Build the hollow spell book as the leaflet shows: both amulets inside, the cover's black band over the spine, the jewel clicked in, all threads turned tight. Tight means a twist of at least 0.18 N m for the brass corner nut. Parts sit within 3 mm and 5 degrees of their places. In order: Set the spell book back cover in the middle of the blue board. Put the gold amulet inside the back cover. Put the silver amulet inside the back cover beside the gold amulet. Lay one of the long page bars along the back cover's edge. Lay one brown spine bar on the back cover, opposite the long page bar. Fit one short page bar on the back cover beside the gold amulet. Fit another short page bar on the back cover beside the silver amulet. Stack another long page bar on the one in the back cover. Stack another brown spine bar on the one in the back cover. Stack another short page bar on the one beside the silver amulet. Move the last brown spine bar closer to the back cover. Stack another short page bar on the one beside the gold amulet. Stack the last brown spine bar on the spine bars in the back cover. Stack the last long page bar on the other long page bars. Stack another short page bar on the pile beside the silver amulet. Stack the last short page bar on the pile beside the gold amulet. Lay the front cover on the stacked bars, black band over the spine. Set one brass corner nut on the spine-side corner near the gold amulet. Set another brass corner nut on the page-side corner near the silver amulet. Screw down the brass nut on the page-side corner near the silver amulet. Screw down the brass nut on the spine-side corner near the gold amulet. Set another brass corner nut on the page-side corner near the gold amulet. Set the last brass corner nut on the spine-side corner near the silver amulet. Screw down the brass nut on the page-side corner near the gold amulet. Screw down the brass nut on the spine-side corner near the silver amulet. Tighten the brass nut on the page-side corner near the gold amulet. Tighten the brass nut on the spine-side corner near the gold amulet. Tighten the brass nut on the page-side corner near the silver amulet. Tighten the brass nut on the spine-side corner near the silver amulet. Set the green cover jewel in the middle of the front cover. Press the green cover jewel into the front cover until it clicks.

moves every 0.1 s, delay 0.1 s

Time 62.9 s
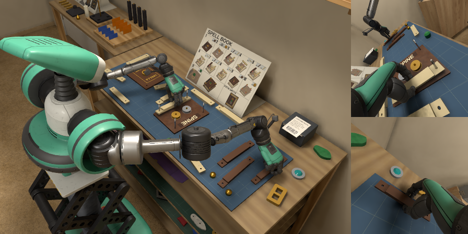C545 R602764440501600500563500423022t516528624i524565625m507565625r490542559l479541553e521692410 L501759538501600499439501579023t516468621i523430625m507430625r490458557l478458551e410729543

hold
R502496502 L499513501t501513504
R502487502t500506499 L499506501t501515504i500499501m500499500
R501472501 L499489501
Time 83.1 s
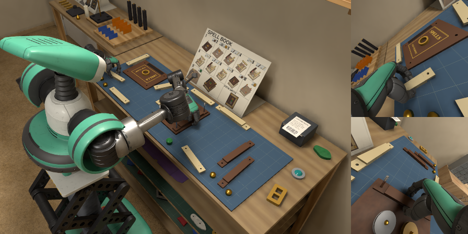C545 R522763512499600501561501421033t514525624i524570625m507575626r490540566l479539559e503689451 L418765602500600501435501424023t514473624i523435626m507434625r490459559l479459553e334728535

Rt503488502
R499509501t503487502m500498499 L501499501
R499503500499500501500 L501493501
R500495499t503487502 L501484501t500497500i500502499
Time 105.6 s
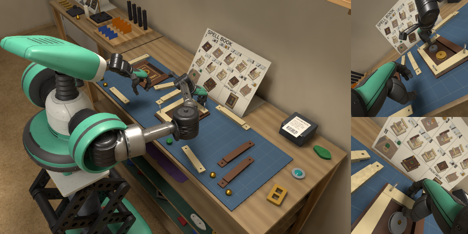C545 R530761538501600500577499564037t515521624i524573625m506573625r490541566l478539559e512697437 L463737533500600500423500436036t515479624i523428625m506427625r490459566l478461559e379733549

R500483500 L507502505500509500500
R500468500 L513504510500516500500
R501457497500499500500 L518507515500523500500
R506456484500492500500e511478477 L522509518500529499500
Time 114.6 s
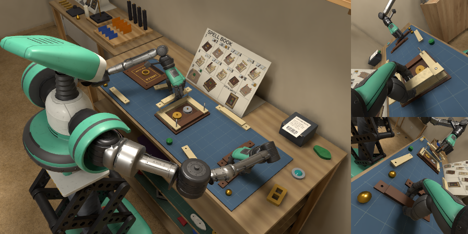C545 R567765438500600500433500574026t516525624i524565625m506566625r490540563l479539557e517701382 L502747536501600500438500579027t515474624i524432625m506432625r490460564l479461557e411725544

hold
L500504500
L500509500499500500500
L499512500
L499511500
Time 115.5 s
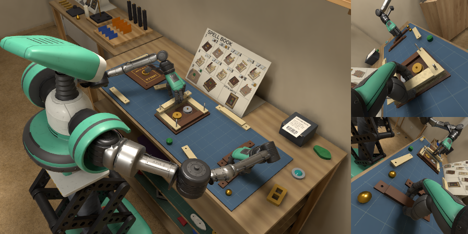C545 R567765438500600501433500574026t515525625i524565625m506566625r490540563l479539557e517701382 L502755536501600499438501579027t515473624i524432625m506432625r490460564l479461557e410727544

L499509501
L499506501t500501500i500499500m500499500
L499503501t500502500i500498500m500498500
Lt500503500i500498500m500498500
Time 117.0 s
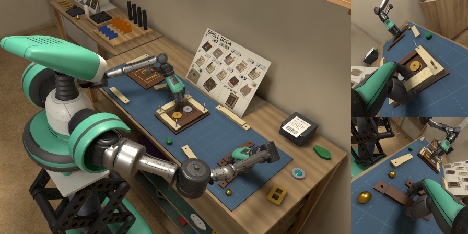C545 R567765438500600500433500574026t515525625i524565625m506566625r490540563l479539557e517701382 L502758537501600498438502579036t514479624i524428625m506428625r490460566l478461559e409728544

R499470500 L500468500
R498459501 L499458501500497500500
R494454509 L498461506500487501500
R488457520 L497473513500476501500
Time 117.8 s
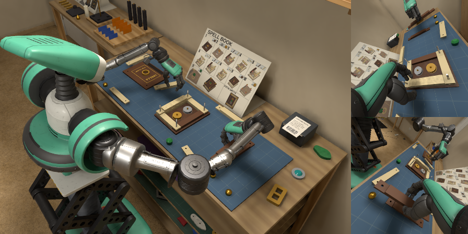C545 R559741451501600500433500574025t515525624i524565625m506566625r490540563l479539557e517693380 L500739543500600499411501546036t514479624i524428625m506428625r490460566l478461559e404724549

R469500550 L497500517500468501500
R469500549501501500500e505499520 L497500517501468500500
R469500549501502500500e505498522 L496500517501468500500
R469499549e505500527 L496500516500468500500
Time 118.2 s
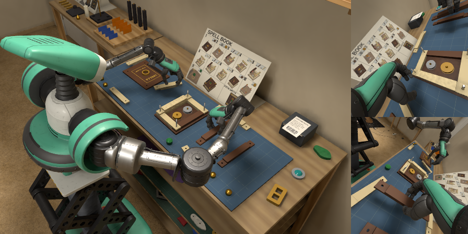C545 R545741475501600500434501575025t515526624i524565625m506566625r490540563l479539557e519694388 L499739552500600499400500494036t514479624i524428625m506428625r490460566l478461559e399726550

R469500549e504501530 L496500516500468500500
R470499549501501500500e503500533 L497499517500467500500
R471500548e501500534 L497500517500467501500
R472500545e499500534 L497499516501468501500
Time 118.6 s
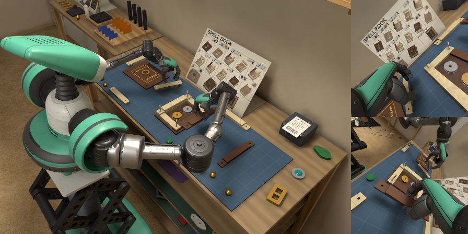C545 R532741497501600500435500576025t515526624i524565625m506566625r490540563l479539557e521694400 L497739559500600499415500448036t514479624i524428625m506428625r490460566l478461559e398727549

R476502537500501500500e498500529 L497500516501468501500
R482504528 L497500516500468500500
R490507516 L497500517500468500500
R496508507 L497499517501468501500
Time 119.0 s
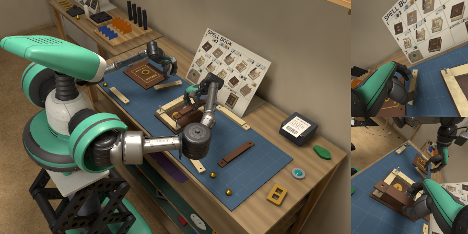C545 R522742512500600500436501577025t515526624i524565625m506566625r490540563l479539557e520694414 L496740566501600499448499414036t514479624i524428625m506428625r490460566l478461559e404726548

R499506501 L497500516501468501500
R500502500501500500500 L497499516501468501500e521490494
L496499516501467500500e522488494
L496502517501468500500
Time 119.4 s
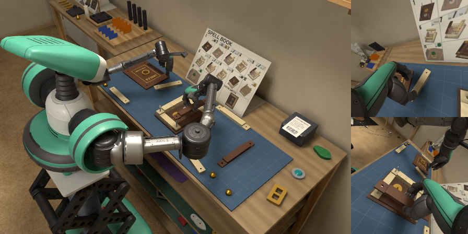C545 R522745513501600500436500577025t515526624i524565625m506566625r490540563l479539557e520695415 L495739574500600500494500400036t514479624i524428625m506428625r490460566l478461559e412723545

L497516514500473500500
L498530511500479500500
L498537506500488500500
L499535502
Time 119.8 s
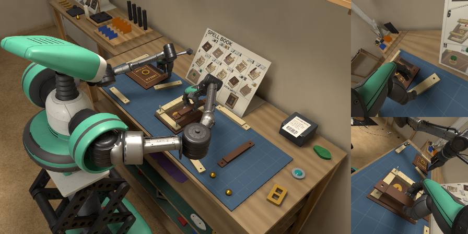C545 R522744513501600501436500577025t515526624i524565625m506566625r490540563l479539557e520696415 L494748579500600499531499405036t514479624i524428625m506428625r490460566l478461559e420722541

L499526500500499500500
L500515500
L500507499
hold
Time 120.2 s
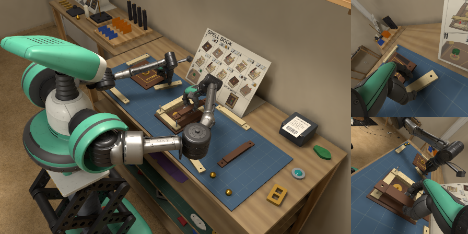C545 R522744513501600501436500577025t515526624i524565625m506566625r490540563l479539557e520696415 L493758579500600499532499405036t514479624i524428625m506428625r490460566l478461559e419726538

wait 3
Rt500502500
hold
hold
L500503501
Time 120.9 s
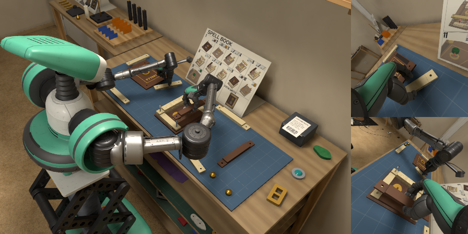C545 R522744513501600501436500577025t515525624i524565625m506566625r490540563l479539557e520696415 L494758579500600499532499405036t514479624i524428625m506428625r490460566l478461559e419726538

L500507502
R500501499500500499500 L500512501
R500502499 L500514500t501498500i500503500m500502500
R499503500501500499500 L500512499t501493501i500505500m500505500
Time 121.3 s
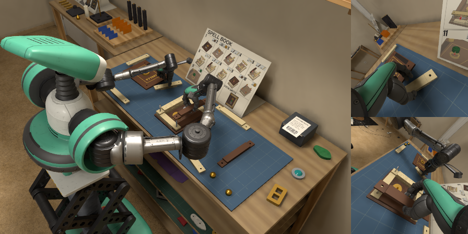C545 R522745513501600501436500577025t515525624i524565625m506566625r490540563l479539557e520696415 L494761580500600499532499405036t514479624i524428625m506428625r490460566l478461559e419727538

R499504500 L500507499t500490500i500505500
R500503500 L500503500501500500500t500496500i500505500m500505500
R500501500 Lt500499500i500502500m500501500
Lr500500499l501500499
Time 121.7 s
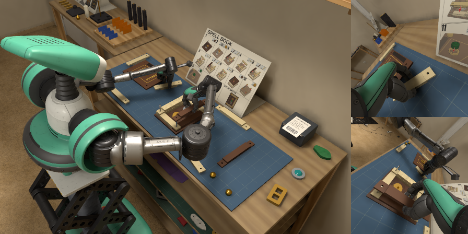C545 R522746513502600502436500577025t515525624i524565625m506566625r490540563l479539557e520696414 L494765580500600500532500405027t515474625i524432626m506432625r490460566l478461559e419728537

R500501500 Lt501498499r500500498
R500501499 Ll501500498
R501501498
hold
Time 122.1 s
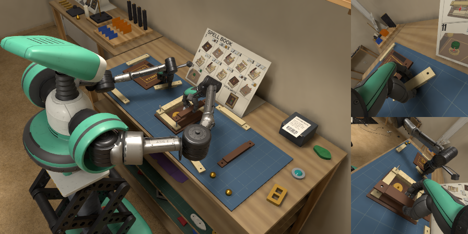C545 R522746513502600501436500577026t515525624i524565625m506566625r490540563l479539557e520696414 L494765580500600500532500405027t515474624i524433626m506432625r490460565l479461559e419728537

R501501500
R500501501
hold
R499501501 Lr500500499
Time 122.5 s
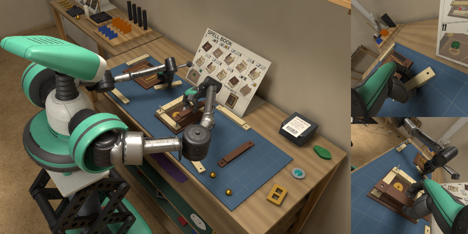C545 R522747512502600502436500577025t515526624i524566625m506566625r490540563l479539557e520697414 L494765580500600500532500405027t515474624i524433626m506432625r490460564l479461557e419728537

R499502500
Lt500498500
hold
hold
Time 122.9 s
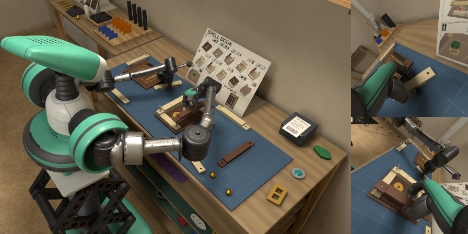C545 R522748513502600501436500577025t515526624i524566625m506566625r490540563l479539557e520697414 L494765580500600500532500405027t515474624i524433626m506432625r490460563l479461557e419728537

R500500500
hold
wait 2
R500503500
R500508500t499501500
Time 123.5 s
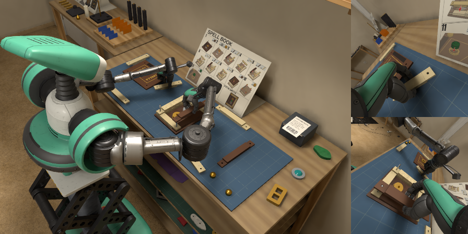C545 R522748513502600501436500577025t515525624i524566625m506566625r490540563l479539557e520697414 L494765580500600500532500405027t515474624i524433626m506432625r490460563l479461557e419728537

R500511500
R500512500500500499500
R500512500r500500501
R500512500t501502499
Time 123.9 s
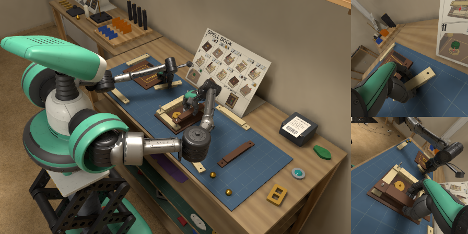C545 R522752513502600502436500577026t515525625i524565625m506566625r490540563l479539557e520699414 L494765580500600500532500405027t515474624i524433626m506432625r490460563l479461557e419728537

R500511500e499501499
R500511499t500501500i500499500
R501508499
R501507499t500499501i500501500m500501500 Li500502500m500501500
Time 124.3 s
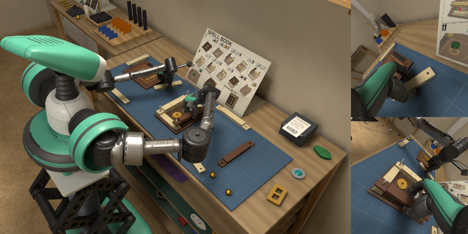C545 R522757513503600502436501577026t515525624i524566625m506566625r490540564l479539557e519700415 L494765580500600500532500405027t515474624i524433626m506432625r490460563l479461557e419728537

Rt500498500i500501500m500502500
Rt500497500i500502500m500502500 Li500502499
Rt500497500i500502500m500503500
Rt500497500i500504500m500503500
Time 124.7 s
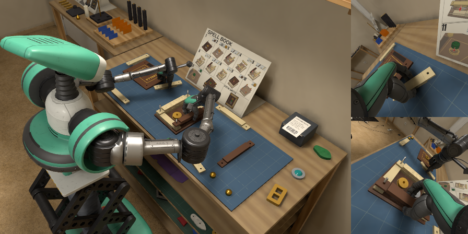C545 R523759512503600501436501577029t515523625i524567626m506568625r490540564l479539557e519701415 L494765580500600500532500405026t515474624i524433626m506433625r490460563l479461557e419728537

Ri500503500
Ri500503500m500502500
Rr500500501l500500501
Rl500500502
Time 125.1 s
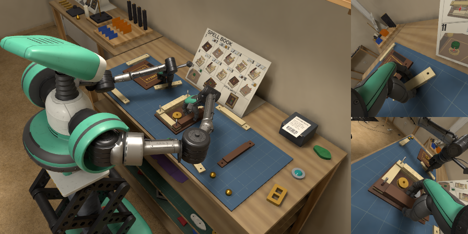C545 R523759512503600501436501577035t515521625i524571626m506571625r490540564l479539557e519701415 L494765580500600500532500405026t515474624i524433625m506433625r490460563l479461557e419728537

Rm500501500r500500502
Rt500501500
R500499500 L500498500
R500493500 L500492500
R500484500 L500484500
R500469499 L500469500
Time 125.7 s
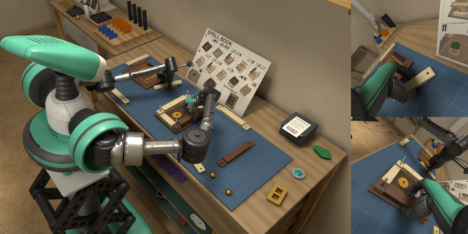C545 R523758512503600501436501577036t515521625i524572626m506572625r490540566l479539559e519701415 L494764580500600500532500405026t515474624i524433625m506433625r490460563l479461557e419727537

R502459496 L501456498500501500500e504484509
R514461484e503483486 L508452490500508500500e505482508
R528472470e503487478 L515459481499516501500
R538485461e502494474 L525474470499524501500
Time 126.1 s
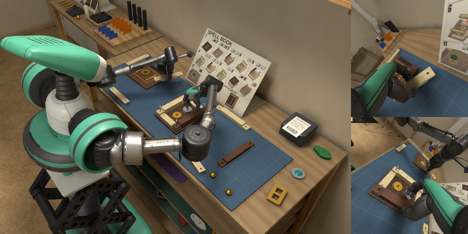C545 R525743510503600502436501577036t515522625i524572626m506572625r490540566l479539559e520695412 L495748578500600500528500404026t515474624i524433625m506433625r490460563l479461557e420722540

R541496457499501501500e501499475 L531491464500529500500
R542501457e499501476 L534499462500532500500
R542500458e499500481 L533500462499532500500
R541500458e499500485 L532499462499532500500
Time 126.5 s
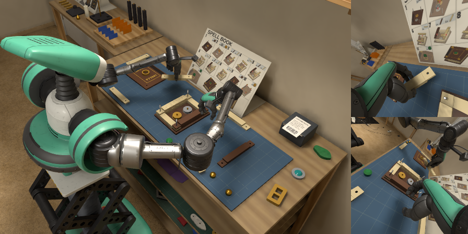C545 R542739492502600501437500578036t515522625i524572626m506572625r490540566l479539559e521693401 L507741564499600500488500401026t515474624i524433625m506433625r490460563l479461557e423720538

R541500457499500501500e498500489 L533500461500532500500
R541500456e499499494 L533500462500532499500
R540503458e500499499 L531501464499530499500
R533516466500501500500 L524506472499524499500
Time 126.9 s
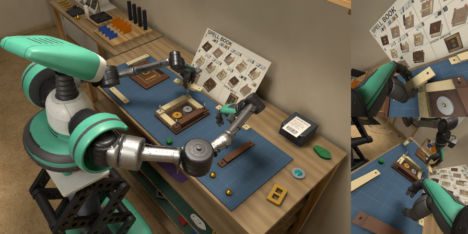C545 R559739473501600501437500578036t515522625i524572626m506572625r490540566l479539559e520693396 L521741547499600500443499418026t515474624i524433625m506433625r490460563l479461557e427720535

R524531476 L518510480500518499500
R513537487 L510513489500510500500
R504535496 L503512496
R500525500 L500507500
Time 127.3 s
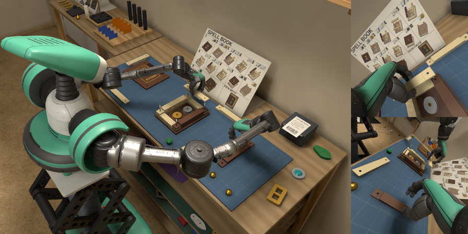C545 R570750462500600501438499578036t515522625i524572626m506572625r490540566l479539559e520697398 L529745538499600501423499436026t515474624i524433625m506433625r490460563l479461557e429720532

R499515500
R500506500
R500502500
hold
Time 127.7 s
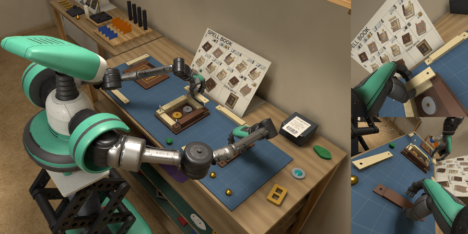C545 R570758461501600501438500578036t515522625i524572626m506572625r490540566l479539559e520701399 L529746538499600500423499436026t515474624i524433625m506433625r490460563l479461557e429721532

hold
L499500500
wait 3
R500503501499500500500 L500500500
R500507501
R500512501 L500501500
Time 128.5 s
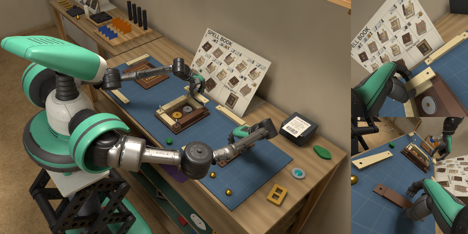C545 R570759462501600501438500578036t515522625i524572626m506572625r490540566l479539559e520701399 L529747538499600500423499436026t515474624i524433625m506433625r490460563l479461557e429721532

R500513500t500503500i500497500m500498500 L500502500
R500511499t500506500i500494500m500492500 L500503500501500501500
R500507500m500490500 L500503499
R500503500t500505500i500494500m500495500 L499502499
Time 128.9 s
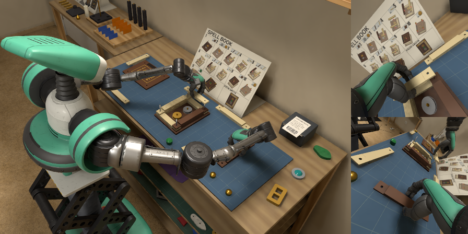C545 R570764462501600500438500578031t515524625i524569626m506570625r490540566l479539559e520703401 L529748538498600501423499436026t515474624i524433625m506433625r490460563l479461557e429722532

Rt500503499i499499499m500500499
Rr500500499l500500499 L500501500
Rr500500498 L501501500
Ri500499500m500499500 L501501500
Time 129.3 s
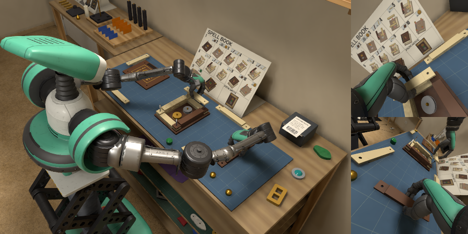C545 R570764462501600500438500578027t515525625i524567625m506567625r490540566l479539559e520703401 L529748538498600501423499436026t515474624i524433625m506433625r490460563l479461557e429722532

Rl501500499 L501501501
hold
L499500501
Lt501497500
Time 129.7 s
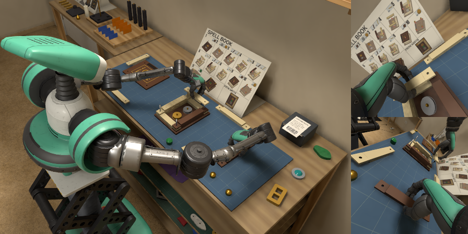C545 R570765462501600500438500578026t515526624i524567625m506567625r491540564l479539558e520703401 L529749538498600501423499436026t515474624i524434625m506433625r490460563l479461557e429722531

L499501500
L499502499
L500503499i499500500
Li499501500
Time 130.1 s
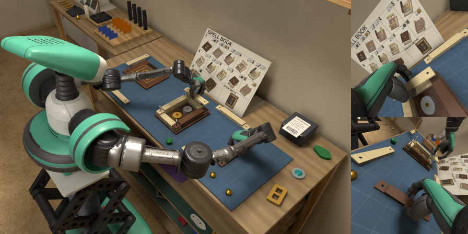C545 R570765462501600500438500578026t515526624i524567625m506567625r491540564l479539558e520703401 L529749538498600501423499436026t515474625i524433625m506433625r490460563l479461557e428722532

L500500500
hold
hold
hold
L500504500
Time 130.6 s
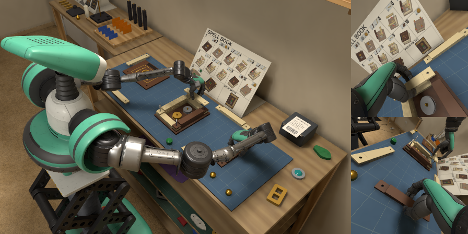C545 R570765462501600500438500578026t515526624i524567625m506567625r491540564l479539558e520703401 L529750538498600501423499436026t515473625i523433625m506433626r490460563l479461557e428722531

L500507500499501499500
L500510500
L501510500499500499500
L501509500500500500500
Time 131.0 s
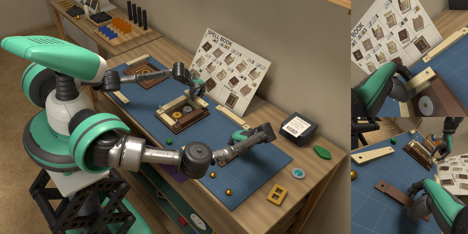C545 R570765462501600500438500578026t515526624i524567625m506567625r491540564l479539558e520703401 L529753538499600500423499437026t516473625i523433625m506433626r490460563l479461557e428724531

L500507500501500501500t500498499
L500506500502500502500
L500505500503500502500
L501503500
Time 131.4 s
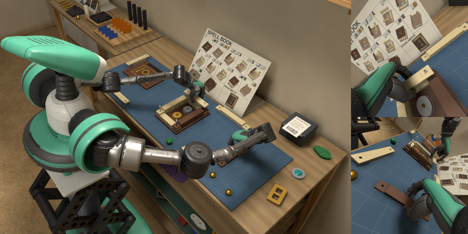C545 R570765462501600500438500578026t515526624i524567625m506567625r491540564l479539558e520703401 L529756538497600502423499437025t516473624i523434625m506433625r490460563l479461557e428724531

L501501499500500499500
L501501499498500498500
L500501500
L500500500499500499500
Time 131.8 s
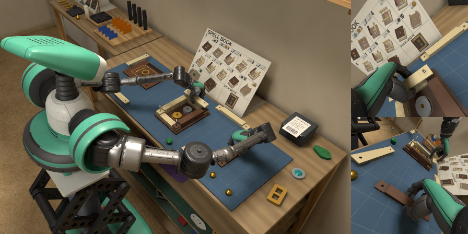C545 R570765462501600500438500578026t515526624i524567625m506567625r491540564l479539558e520703401 L530757538498600502423500437024t515473624i523434625m506433625r490460563l479461557e428725530

L500500500
hold
Lt500499500
L500499500
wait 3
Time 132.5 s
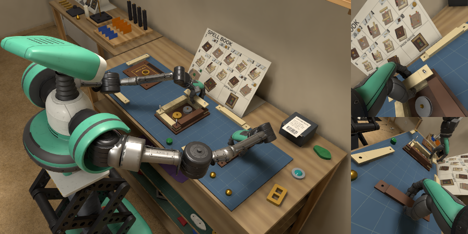C545 R570765462501600500438500578026t515526624i524567625m506567625r491540564l479539558e520703401 L530757538499600501423500437024t515473624i523434625m506433625r490460563l479461557e427725530

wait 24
L499501500
L499502500
L498503500499500499500t500502500i500497500m500498500r500500502l500500501
L498503500t500504500i501496500m500497500l500500502
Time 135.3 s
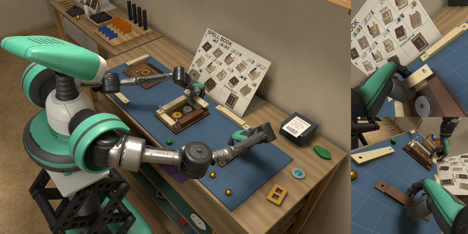C545 R570765462501600500438500578026t515526624i524567625m506567625r491540564l479539558e520703401 L529757538499600501423500437024t515472624i523434625m506433625r490460563l479461557e427726530

L498503500t500507500i501493500m500494500r500500502
Li500495500
L499501500r500500501
hold
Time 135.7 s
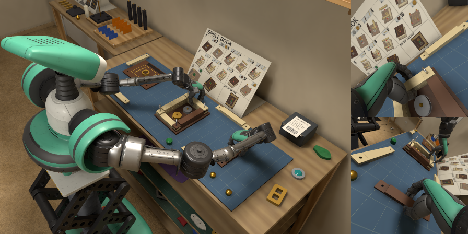C545 R570765462501600500438500578026t515526624i524567625m506567625r491540564l479539558e520703401 L529759538500600500423500437036t515478624i524428625m506428625r490460566l479461559e426727531

hold
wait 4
L500492500
L500482500
L499467500t500496500i500502500m500503499r500500499
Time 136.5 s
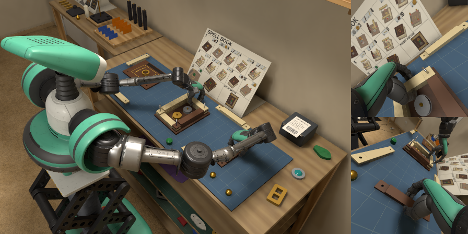C545 R570765462501600500438500578026t515526624i524567625m506567625r491540564l479539558e520703401 L529758538500600500423500437038t515479624i523427625m506427625r490460566l479461559e426726531

L494457500499500500500t500499500i500501500m500501500r499500500
L476461504t500497500i500501500m500502500r500500499
L456474509t500501500m500499500r500500501
L443488512e458514527
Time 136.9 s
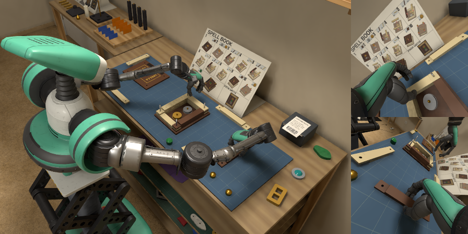C545 R571765462501600500438500578026t515526624i524567625m506567625r491540564l479539558e520703401 L525742538500600500422500437034t515477624i523428625m506428625r490460566l479461559e425723534

L439497513i500499500m500499500
Rr500500499 L438501513
L438501512
L438501512
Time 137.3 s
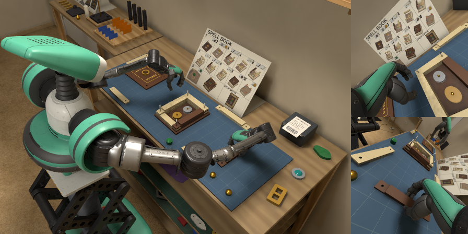C545 R570765462501600500438500578026t515526624i524567625m506567625r491540564l479539558e520703401 L503739543501600500423500437035t515478624i523428625m506428625r490460567l479461559e406729545

L438501513
L438501513
L438501513
L439501513499499501500e430484503
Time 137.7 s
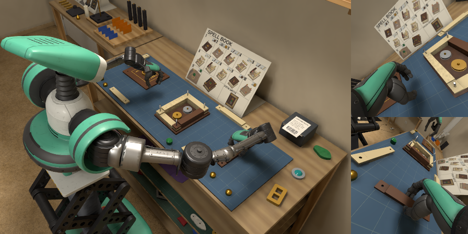C545 R570765462501600500438500578026t515526624i524567625m506567625r491540564l479539558e520703401 L474739549501600500423501437036t515478624i523427625m506428625r490460567l479461559e381732550

L441501513e427475499
L450500511e436471496
L459501508e445466494
L466500506e456478488
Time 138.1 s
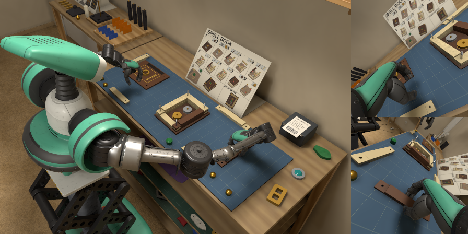C545 R570765462501600500438500578026t515526624i524567625m506567625r491540564l479539558e520703401 L450739555501600500423500436036t515478624i523427625m506428625r490460567l479461559e352723550

L468506506500501500500e468512473
L466521508e472535458
L468534508500499501500
L480537503
